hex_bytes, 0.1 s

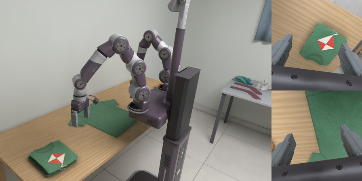R 45 727 1546, 0 100 0, -55 0 -83, 91. L -253 633 978, 0 100 0, -37 0 -93, 94. Base. Camera 920, 3 41 91, 100 -7 0

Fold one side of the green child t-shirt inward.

7917E080D80080080013980376F83580180080E0AE800800800
